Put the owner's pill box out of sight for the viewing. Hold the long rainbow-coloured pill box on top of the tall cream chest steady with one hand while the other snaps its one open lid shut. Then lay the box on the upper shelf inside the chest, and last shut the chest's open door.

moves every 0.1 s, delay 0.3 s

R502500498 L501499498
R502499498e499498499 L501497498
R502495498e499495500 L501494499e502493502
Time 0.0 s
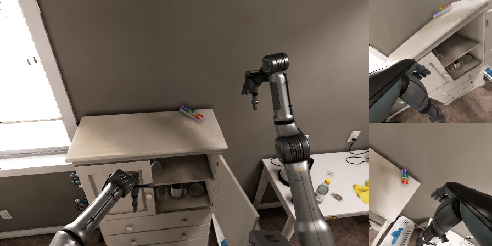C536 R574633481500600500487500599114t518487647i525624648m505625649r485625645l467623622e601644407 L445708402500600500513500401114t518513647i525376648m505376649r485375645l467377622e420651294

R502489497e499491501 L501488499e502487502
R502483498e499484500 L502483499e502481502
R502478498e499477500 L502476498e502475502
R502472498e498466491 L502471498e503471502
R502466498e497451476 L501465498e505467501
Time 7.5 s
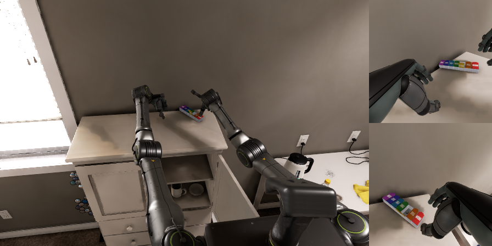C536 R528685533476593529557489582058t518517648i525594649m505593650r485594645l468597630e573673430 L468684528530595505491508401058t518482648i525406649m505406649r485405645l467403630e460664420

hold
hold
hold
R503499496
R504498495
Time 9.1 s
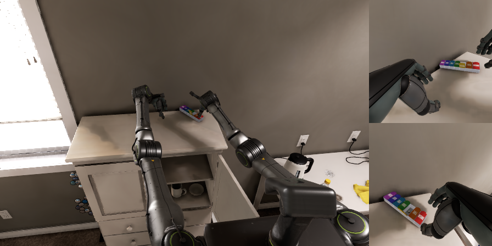C536 R525689535476592530558489581058t518517648i525594649m505593650r485594645l468597630e571670429 L468684528530595506491509401058t518482648i525406649m505406649r485405645l467403630e460664420

R497521501502501503500
R500521498
R502519497502500502500
R504513496501500502500
hold
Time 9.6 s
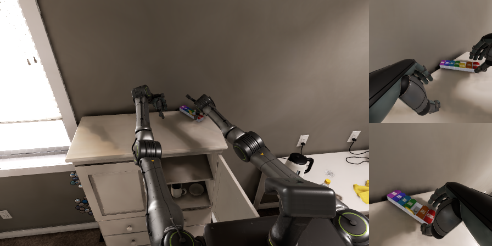C536 R521697539474591531559490580058t518517648i525594649m505593650r485594645l468597630e567662427 L467684528530595506492509401058t518482648i525406649m505406649r485405645l467403630e460664420

hold
hold
hold
hold
Rt500503500i500497500m500496499r499497500l500498500
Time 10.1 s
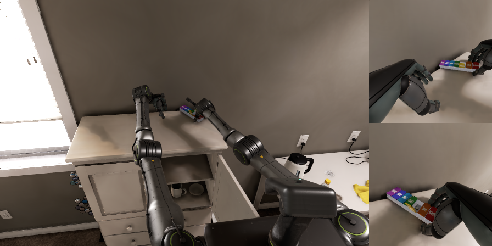C536 R521699539473591532559489580058t518517648i525594649m505593650r486594644l468597630e568666427 L468684528530595506491509401058t518482648i525406649m505406649r485405645l467403630e460664420

Rt500505500i500495500m500494499r499495500l500496500
Rl500496500
Rt500504500i500495500m500496500r500495500l500496500
Rt500504500i500495500m500496500r500495500l500496500
Ri500495500m500496500l500496500
Rt500499500i501500500m500496500r500495500l500496500
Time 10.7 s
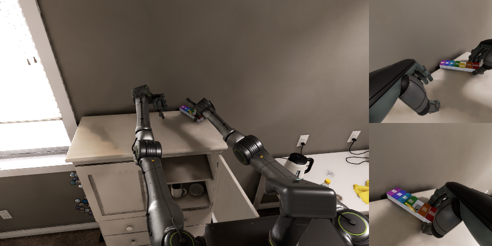C536 R521699540473591532559489580048t518522648i525589649m505587649r485593644l467593630e568666427 L468684528530595506491509401058t518482648i525406649m505406649r485405645l467403630e460664420

Ri500501500m500496500l500495500
Rm500496501l500495500
Rm500496500r499495500l500495500
Rm500495500l500495500
Rm500495500l500495500
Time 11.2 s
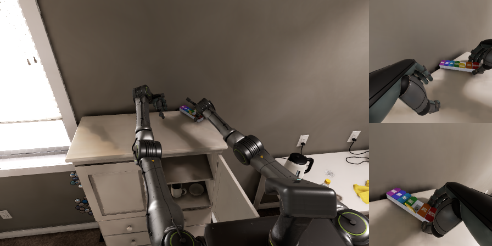C536 R521699540473591533559489580045t518522648i525588649m505581649r486591645l467585630e568666427 L468684528530595506491509401058t518482648i525406649m505406649r485405645l467403630e460664420

Rm500498500r500495500l500495500
Rt500510499i500495499m500499499r500492500l500499500
Rt501521496i500489498m500497498r500489500
Rt502530493i500485497m500493497
Rm500491497
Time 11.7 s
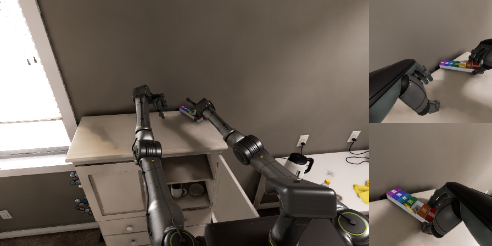C536 R521699540473591533559489580043t518522648i525587649m505578649r486589645l467579630e568665427 L468684528530595506491509401058t518482648i525406649m505406649r485405645l467403630e460664420

Rt502527493i499484496m500489496r499494500l500499500
Ri499486497m501486495r499494500l500498500
Rt502526493
Ri500486497
hold
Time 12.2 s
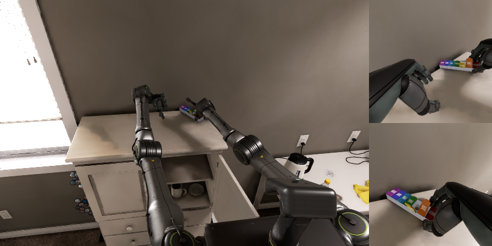C536 R521699540473591533559489580037t518527647i524584649m505580649r485582645l467579630e568665427 L468684528530595506491509401058t518482648i525406649m505406649r485405645l467403630e460664420

hold
R504497495500498501500
R504489496500495501500
R504485498500491501500
R504484498501487500500t501521495i500490498m500489496r500498499
R504489498501483500500t501518496i500492498m500490497
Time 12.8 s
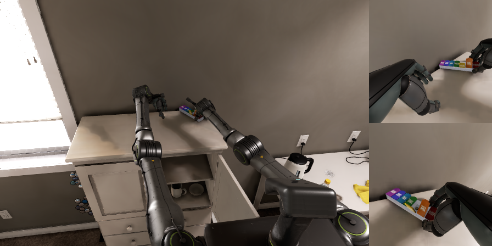C536 R521698539473591532558489581037t518527648i525583649m505579649r485578645l467578630e569667428 L467684528530595506491509401058t518482648i525406649m505406649r485405645l467403630e460664420

R504493498501480500500t501521495i500490498m500489496
R502496499500477501500t501524494i500489497m500488496
R501497499500476501500t502527493i500487497m500487496
R502498499500476501500
R501498497500476501500
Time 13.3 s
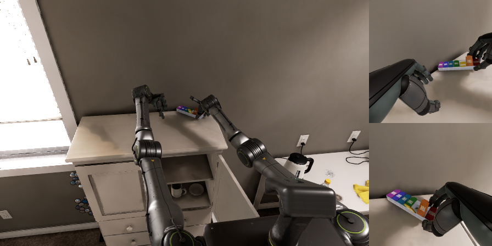C536 R521694540466591525537488592037t518527648i525584649m505579649r485576644l467578630e575673431 L468684528530595506491509401058t518482648i525406649m505406649r485405645l467403630e460664420

R502498495501477501500
R503498493500477501500
R504498490500476501500 L507499496500499500500
R504498489500476501500 L513499497500497500500
R503501488500478501500 L523499499500494500500
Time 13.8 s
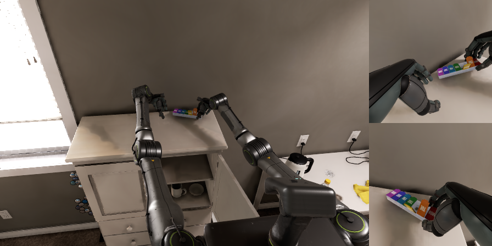C536 R520695539460591512505489599037t518527648i525583649m505579650r485576644l467578630e582675434 L468684528530595506491509401058t518482648i525406649m505406649r485405645l467403630e460664420

R504505489500481501500 L532499500500491500500
R503508491500485501500 L537500501500490500500
R504511493500489501500 L538499501500489500500
R503509494500493501500 L533499501500491500500
R503506494 L526498500500493500500
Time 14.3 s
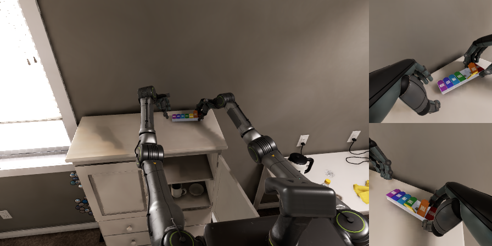C536 R520696536458591500476489596037t518527648i525583649m505579650r485576644l467578630e587672436 L476684529530595508500509400058t518482648i525406649m505406649r485405645l467403630e463671421

L517498499
L510499498500498500500
hold
hold
hold
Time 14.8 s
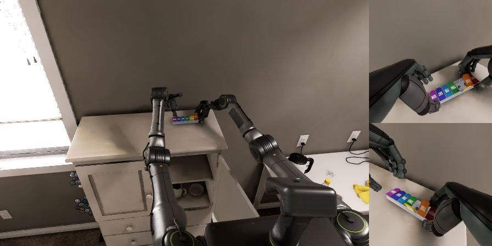C536 R520699536458591497470489595037t518527648i525583649m505579650r485576644l467578630e588672436 L485684530529595511510509401058t518482648i525406649m505406649r485405645l467403630e469676422

hold
hold
L502498497
R503499493 L503497496
R503499492
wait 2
L502499497
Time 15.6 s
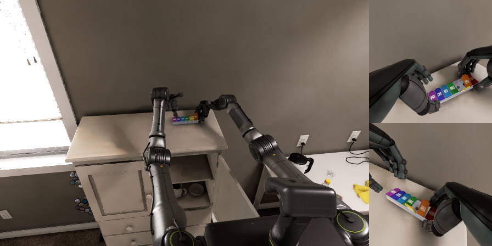C536 R520699535458591497470489595037t518527648i525583649m505579650r485576644l467578630e588673436 L486684529529595511510509401058t518482648i525406649m505406649r485405645l467403630e469676422

hold
hold
Rt501517496i500492498m500491497 L505505499
Rt500504499i500498499m500498499 L509513501
Rt500499500i500501500m500501500r500501500 L513522502500501500500
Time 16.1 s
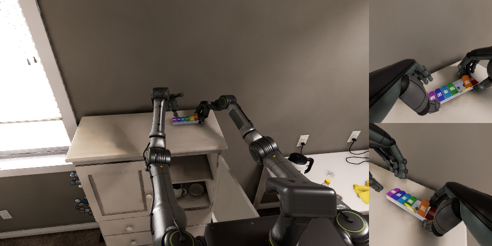C536 R520699535458591498470489595037t518527648i525583649m505579650r485576644l467578630e589674436 L486684529529595511510509401058t518482648i525406649m505406649r485405645l467403630e469677422

Rl500501500 L515527503
Ri500501500m500501500r500502500l500502500 L512527502
Rt500499500i500501500m500501500r500502500 L508525500
Rt500497500i500504500m500504500r500505500l500504500 L504521498
Rt500493500i500508500m500509499r500512500l500510500 L503517498
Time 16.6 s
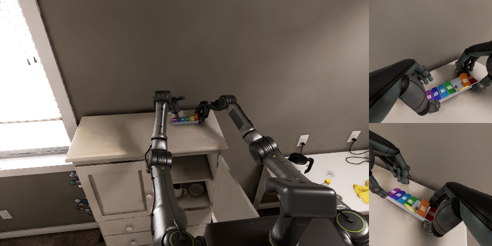C536 R520699535458591497470489595041t518524648i525585649m505581650r485576644l467578630e589674436 L490691530529595511509508401058t518482648i525406649m505406649r485405645l467403630e472682422

R502493495t500492500i500509500m500512499r500513501l500514500 L502511497
R502487495t500496500i500506500r500512500l500513500
R502479496i500501500l500508500
R502474496
R503473495
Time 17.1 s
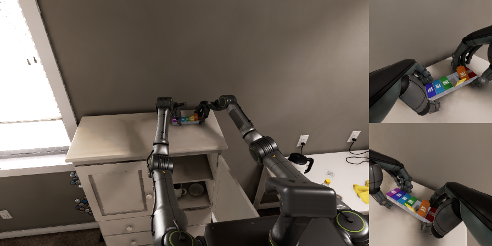C536 R520698535458590497470489595057t518517648i525594649m504591649r485589645l467591630e589673436 L491699531529595511509508401058t518482648i525406649m505406649r485405645l467403630e472687421

R502476495 L501499498
R503484495
hold
hold
hold
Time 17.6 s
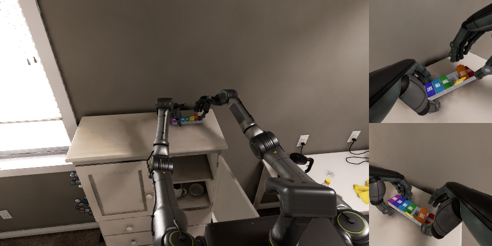C536 R520689535458590497470489595059t518517648i525594649m504594649r485594644l467596630e588665436 L491699530529595511509508401058t518482648i525406649m505406649r485405645l467403630e472687421

R502497491503499499500t500503500i500499500m500499500r500499500 L501499498t500498500i500502500m500502500r500502500l500501500
R503494486505498498500t500506500i500495500m500495500r500495500l500496500 L500500497t500495500i500505500m500505500r500505500l500504500
R503492482507497497500t500506500
R503490480509496496500t500505500i500495500m500495500r500495500 L500500497t500495500i500505500m500505500r500505500l500504500
R502490479510495495500t500504500i500495500m500495500r500496500l500496500 Lt499496500i500505500m500505500r500505500l500504500
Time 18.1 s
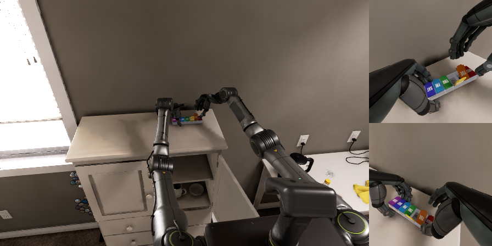C536 R520687535458591498469488594057t518519648i525593649m504593649r485594644l467596630e588668436 L491699531529595511509508401057t518481648i525407649m505407649r485406645l467404630e472687421

R502490479510495495500i500495500m500495500r500496500 Lt499496500i500505500m500505500r500505500l500504500
R502489480510496495500t500503500i500495500m500495500r500496500l500496500 Lt499496500i500505500m500505500r500505500l500504500
R502489481510496495500t499504500i500495500m500495500r500496500l500496500 Lt500496500i500505500m500505500r500505500l500505500
R502489480510496495500i500495500m500495500r500496500l500496500 Lt500495500i500501500m500505500r500505500l500505500
R502490480509495495500t500504500i500495500m500495500r500496500l501495500 Lt500500499i500499500m500501500r500505500l500505500
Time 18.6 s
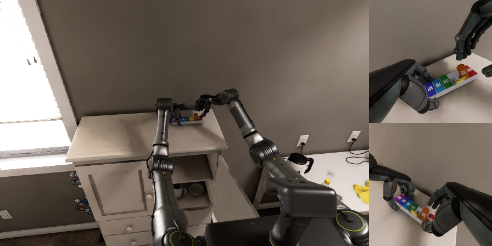C536 R521684528464593508464478590041t518526648i525585649m505585649r485586644l467590630e590682435 L490700530529595511509508401043t518475648i525415649m505415649r485414645l467410630e472687421

R502490480509495495500t500504500i500495500m500495500r500496500l501495500 Lt500489498i500506499m500502499l500506500
R501492481509496496500t500504500i500495500m500495500r500496500l500495500 Lt501479495i500512497m500504498
R498499481509496496500t500504500i500495500m500495500r500496500l500495500 Lt502470492i500516496m500507497r500503499
R495508482508497496500t500504500i500495500m500495500r500496500l500495500
R492516486506497497500t500505500i500495500m500495500r500496500l500494500 Li499515496m500508498l500501500
